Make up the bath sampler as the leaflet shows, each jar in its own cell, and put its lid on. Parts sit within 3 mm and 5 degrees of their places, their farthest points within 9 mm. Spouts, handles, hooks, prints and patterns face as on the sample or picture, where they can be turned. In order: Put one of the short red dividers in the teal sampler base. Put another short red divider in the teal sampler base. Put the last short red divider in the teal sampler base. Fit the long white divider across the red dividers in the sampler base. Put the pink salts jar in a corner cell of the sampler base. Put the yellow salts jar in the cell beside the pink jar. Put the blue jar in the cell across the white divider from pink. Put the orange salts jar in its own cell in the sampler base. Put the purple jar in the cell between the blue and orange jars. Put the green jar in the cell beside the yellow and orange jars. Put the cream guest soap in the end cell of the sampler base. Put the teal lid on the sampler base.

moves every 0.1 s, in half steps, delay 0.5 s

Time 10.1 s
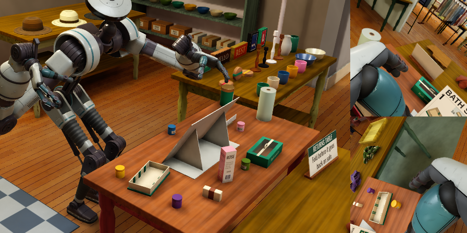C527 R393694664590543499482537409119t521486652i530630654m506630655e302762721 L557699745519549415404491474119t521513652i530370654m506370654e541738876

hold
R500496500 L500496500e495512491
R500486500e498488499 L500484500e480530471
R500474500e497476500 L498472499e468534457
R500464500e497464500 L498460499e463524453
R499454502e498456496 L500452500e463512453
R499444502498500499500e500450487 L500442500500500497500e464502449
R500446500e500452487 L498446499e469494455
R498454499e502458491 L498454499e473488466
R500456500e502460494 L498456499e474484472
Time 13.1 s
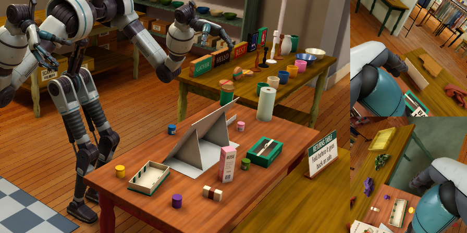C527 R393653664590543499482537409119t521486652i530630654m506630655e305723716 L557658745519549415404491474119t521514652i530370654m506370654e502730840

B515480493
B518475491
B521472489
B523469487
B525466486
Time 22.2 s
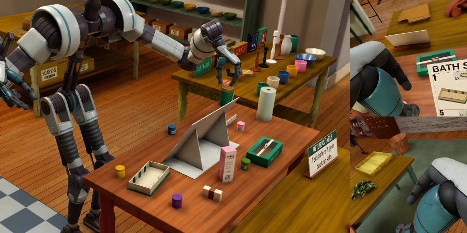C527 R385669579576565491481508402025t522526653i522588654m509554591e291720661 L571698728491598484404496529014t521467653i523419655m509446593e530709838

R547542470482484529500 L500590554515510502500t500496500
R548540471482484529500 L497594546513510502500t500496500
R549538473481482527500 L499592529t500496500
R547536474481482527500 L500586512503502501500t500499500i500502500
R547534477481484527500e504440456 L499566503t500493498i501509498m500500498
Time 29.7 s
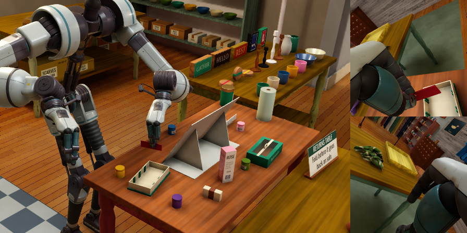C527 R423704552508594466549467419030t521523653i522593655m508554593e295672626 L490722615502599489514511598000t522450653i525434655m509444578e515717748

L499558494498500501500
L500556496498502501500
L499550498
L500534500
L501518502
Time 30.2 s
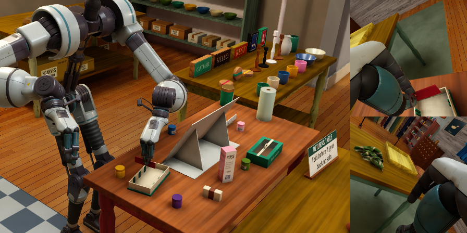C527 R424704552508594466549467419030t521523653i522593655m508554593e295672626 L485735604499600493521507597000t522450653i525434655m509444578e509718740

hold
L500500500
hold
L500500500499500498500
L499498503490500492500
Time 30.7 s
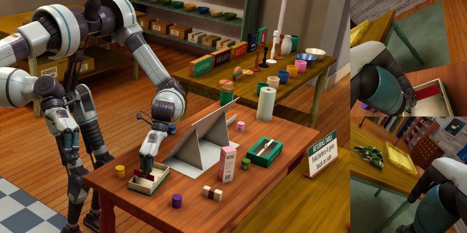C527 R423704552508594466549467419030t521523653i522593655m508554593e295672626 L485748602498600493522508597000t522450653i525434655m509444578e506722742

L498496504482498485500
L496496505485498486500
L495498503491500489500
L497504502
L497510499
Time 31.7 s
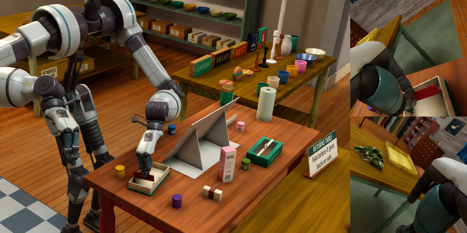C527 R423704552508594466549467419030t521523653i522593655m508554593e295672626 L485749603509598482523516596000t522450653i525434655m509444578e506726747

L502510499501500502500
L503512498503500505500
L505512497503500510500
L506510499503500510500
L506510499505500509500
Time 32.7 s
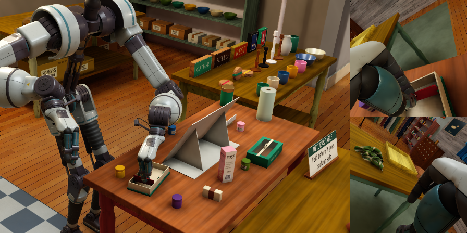C527 R423704552508594466549467419030t521523653i522593655m508554593e295672626 L485754603503599485522514596000t522450653i525434655m509444578e505727747

Lt504488496
L500504500
hold
hold
L500500500
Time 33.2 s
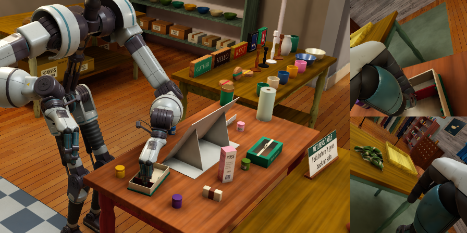C527 R423704552508594466549467419030t521523653i522593655m508554593e295672626 L485757603500599487522513597000t522450653i525434655m509444578e504727746

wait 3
Lt502492498i501509497
Lt500498499i500502499
Lt500501500i500499500
hold
Li500499500
Lt501501500
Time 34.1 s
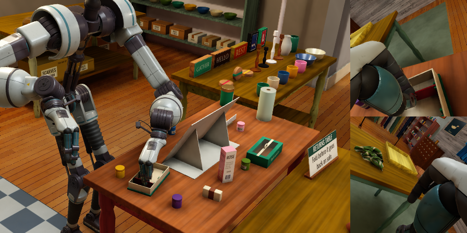C527 R423704552508594466549467419030t521523653i522593655m508554593e295672626 L485757603500599486522513597000t522450653i525434655m509444578e504727746

Lt501504500i500497500
Lt500508500i499492499m500501505
Li499493500
Lt499504500m500501510
L500498500m500500506
L500486500m500499505
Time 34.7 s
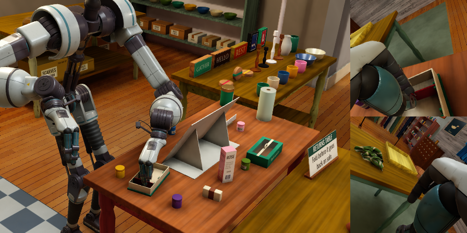C527 R423704552508594466549467419030t521523653i522593655m508554593e295672626 L485757603500599486522513597000t522452653i525431655m509444578e504727746

L501468502498498501500t500498500i500502500m500500505
L502444503497492499500t500496500i500505500
L505426513496486498500i500505500
L511412531495478496500t500497500i500504500m500500501
L521418550492474495500t500499500i500503499
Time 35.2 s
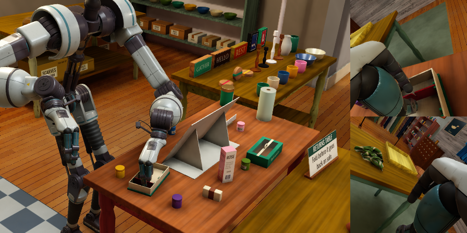C527 R423704552508594466549467419030t521523653i522593655m508554593e295672626 L485757603500599487522513597005t522460653i524424655m509446588e504727746

L531438572488472496500t500502501i500501500
L540464590483474494500t500499500
L543486600481478495500t500497499i500504499m500500499
L543498603482480497500t500499500i500501500m500500501
L544502602486478499500t500499500i500499500
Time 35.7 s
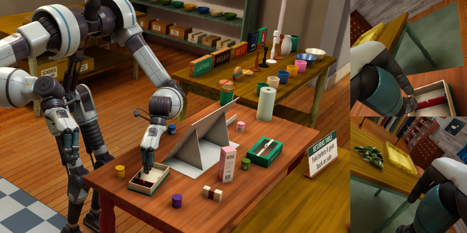C527 R423704552508594467549467419030t521523653i522593655m508554593e295672626 L487741606503599484512516598000t522456653i524429655m509446592e507726748

L544504602491478501500m500500501e499528608
L545504599496478500500e501516599
L547504598499478503500
L547504598502478503500
L547504598504478502500
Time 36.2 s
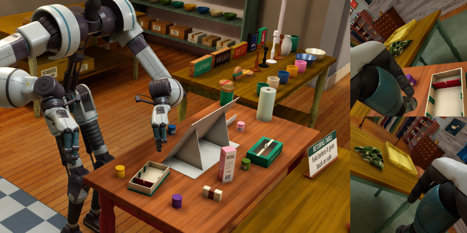C527 R424704552508594466549467419030t521523653i522593655m508554593e295672626 L497731629512595470491531595000t522454653i525432654m509446592e510736773

L545502599504478502500
L545502599502478503500
L545504599504478502500e499492587
L547504598504478502500
L547502598504478502500
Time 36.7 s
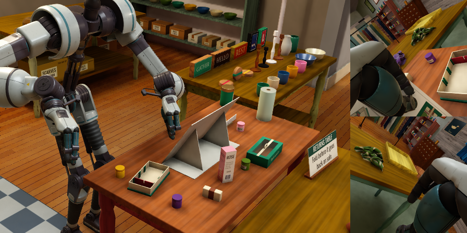C527 R423704552508594467549467419030t521523653i522593655m508554593e295672626 L510731655516593468471536589000t522454653i524430655m509446593e509741799

L547502598503478501500
L547502598503478501500
L548502600503476501500
L547502598503476501500e490468588
L547504598503478501500e490462588
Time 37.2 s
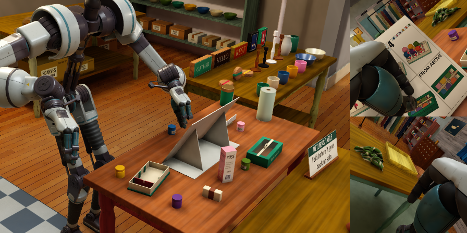C527 R423704552508594466549467419030t521523653i522593655m508554593e295672626 L522731682520594473453534582000t522454653i524430655m509446593e508740822

L547502598503478501500e485462588
L545502599503478501500
L546500596502478499500
L546502596505478497500
L545502594509478492500
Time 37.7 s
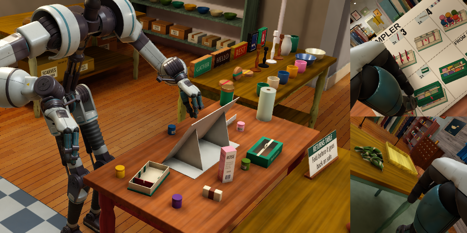C527 R423704552508594467549467419030t521523653i522593655m508554593e295672626 L535732708523595478436532570000t522454653i524430655m509446593e504734846

L545500594512478486500e483454561
L542502594515478482500e484454559
L541508592516478481500e481458551
L541522588516480484500e476468545
L537534578513484487500e470478536
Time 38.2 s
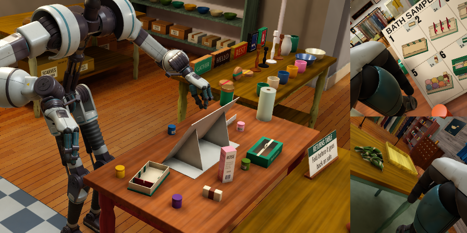C527 R423704552508594466549467419030t521523653i522593655m508554593e295672626 L548732735527595484424531557000t522454653i524430655m509446593e499722869

L528546558509488492500e469494526
L519552540506490494500e470506516
L511562526e471516506
L506562515502496499500e473522502
L504548507e480520498
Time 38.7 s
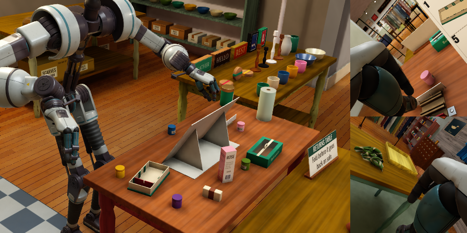C527 R423703552508594466549467419030t521523653i522593655m508554593e295672626 L560734761542591502419537545000t522454653i524430655m509446593e493711885

L502532503e486514497
L498518501e492508498
Le497504499
hold
hold
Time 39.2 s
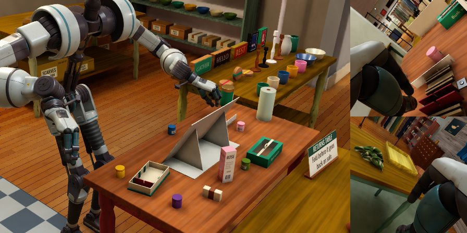C527 R423704552508594467549467419030t521523653i522593655m508554593e295672626 L565746771545589509417538541000t522454653i524430655m509446593e486712889

L501506497499500498500
L499516498
L499522498
L500520500
L500518500
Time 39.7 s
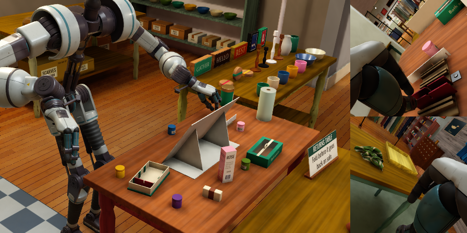C527 R423704552508594466549467419030t521523653i522593655m508554593e295672626 L565752772545589509417538540000t522454653i524430655m509446593e484714889

L500516500e497500499
hold
hold
Lt501502501
Lt501500501i500503500
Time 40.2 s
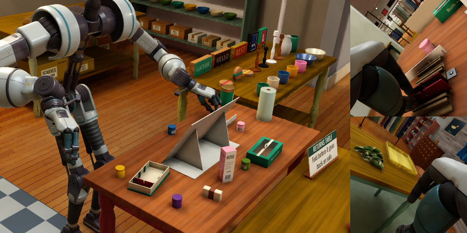C527 R423704552508594466549467419030t521523653i522593655m508554593e295672626 L565756771546589509417539540000t522454653i524430655m509446593e482717888

Lt501498501i500504500
L503508501t501498501i501505500
Lt501500500i500503499m500500499
Lt502495498i501508497m500500497
Lt503490496i502513495m500501496
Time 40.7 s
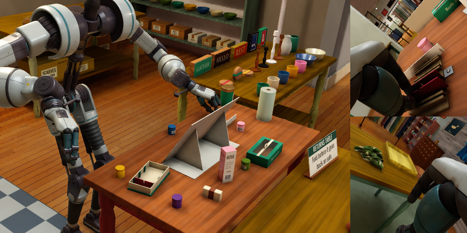C527 R423704552508594466549467419030t521523653i522593655m508554593e295671626 L565757771546589509417539540000t520452652i524430655m509446593e481716888

L503498501t503489496i502513495m500500496
L503484501t503489496i503514495m500500496
L503466501t502491497i502511496m500500496
L500450500500502500500t502495499i501506498m500500496
L496434493501508502500t501496499i500505498m500500496e533456515
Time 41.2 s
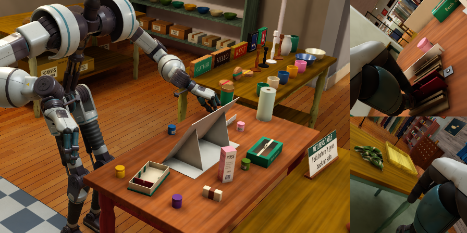C527 R423704552508594466549467419030t521523653i522593655m508554593e295671626 L565757771546589509417539540000t520450653i525432655m509446592e481716888

L494420485502516503500m500500496e546434519
L487418466501522506500t502494498m500500496e554432512
L474428441500526507500t502493498i501507498e555450495
L465450423497526511500t502494498i501506498m500499498
L461470411493524516500t502493498i501508498m500499498
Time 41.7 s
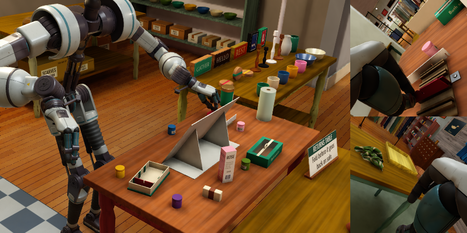C527 R424704552508594466549467419030t521523653i522593655m508554593e295671626 L565753771546589509417539540000t521450652i525433655m509446586e483714889

L460484405488524519500t502492498i501509497m500499498
L459490404487524517500t502490497i502510496
L457492405488524514500t502489496i502511496
L456492403490524511500t502487495i502512495
L457492400494524506500e531548423
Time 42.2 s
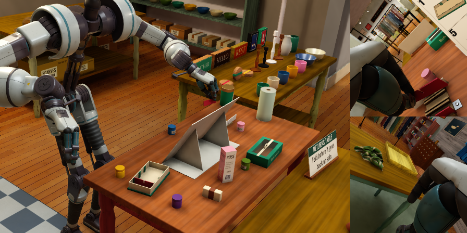C527 R423704552508594466549467419030t521523653i522593655m508554593e295671626 L560733759542591500425534556000t521450652i525433655m509446580e497701888

L456494398497524502500t503488496
L457494400498524501500
L455492401498526501500
L455492401497526499500
L455494401499524498500
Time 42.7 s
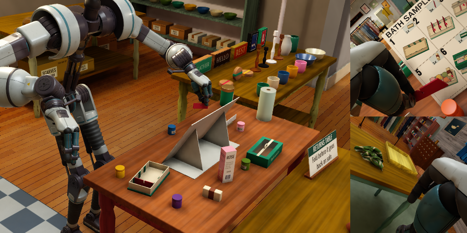C527 R424704552508594466549467419030t521523653i522593655m508554593e295671626 L548729733528595485434531569000t520450652i525433655m509445579e505714872

L455492401499524498500
L458492402497524499500
L458492402497524499500e520514409
L456492403499524498500e520508409
L456492403499524498500
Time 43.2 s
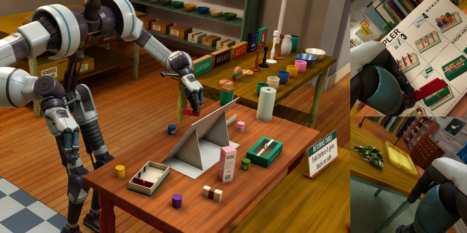C527 R424704552508594466549467419030t521523653i522593655m508554593e295671626 L537727709524595479450531581000t520449652i525433654m509445579e512725848

L456492403499524498500
L456492403496524498500
L458490402496522498500
L456492403500522496500
L455492401502524492500
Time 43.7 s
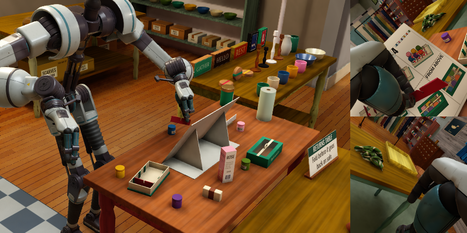C527 R423704552508594466549467419030t521523653i522593655m508554593e295672626 L523725680520594473471532590000t520449652i525433654m509445579e518731822

L454492399507524489500
L454492399513520483500
L454494399515518482500e504454379
L454502399518518483500
L460516410514516485500
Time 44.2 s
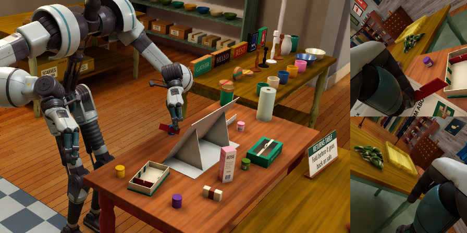C527 R423704552508594466549467419030t521523653i522593655m508554593e295671626 L513723656517594469490533594000t520449652i525433654m509445579e520730796

L467538429508514490500
L477552451504510495500
L487554470502506499500
L492554484500504500500
L494556490500504500500
